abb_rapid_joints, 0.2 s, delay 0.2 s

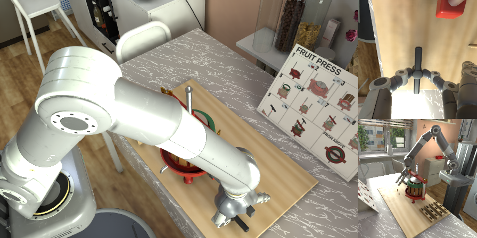R joints 41 33 17 114 -22 37 -37, 519 -215 52, 7 1 -100, 98 20 7, 20, tips 0 -23 175, 30 113 167, 0 21 177, -30 114 166. Torso joints 706. Camera 265 -472 899, 24 60 -76, 90 -42 -5
MoveAbsJ [40.6,32.7,16.9,114.0,-22.0,36.9,-37.3], vmax, fine, tool0;
g_MoveTo 20.2;
Set_thumb [0.0,-22.9,175.1];
Set_index [30.3,112.6,167.1];
Set_middle [0.0,20.6,177.3];
Set_ring [-30.3,113.5,165.7];
Set_torso [706.0];

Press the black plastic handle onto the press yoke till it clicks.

MoveAbsJ [43.0,21.3,20.2,113.8,-20.3,50.3,-44.2], vmax, fine, tool0;
g_MoveTo 5.4;
Set_thumb [0.0,6.7,160.8];
Set_index [30.3,105.3,171.6];
Set_middle [0.0,-24.4,151.5];
Set_ring [-30.3,100.3,173.9];
